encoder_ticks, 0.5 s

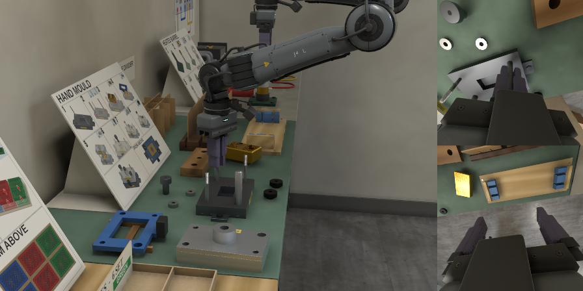R joints -30 7 -12 133 1 -103 12, 250 -200 283, 0 0 -100, 0 -100 0, 94. L joints -11 6 -11 86 -13 -74 -6, 335 196 74, 0 0 -100, -51 -86 0, 11. Torso joints 727. Base. Camera 148 1473 536, 13 -94 -31, -99 -14 1
1711,2128,1917,3565,2065,876,2185,94,1926,2117,1920,3025,1898,1210,1978,11,727,0,0,2048

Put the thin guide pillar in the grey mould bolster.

1711,2128,1917,3565,2065,876,2185,94,1928,2117,1918,3018,1900,1216,1978,26,727,0,0,2048
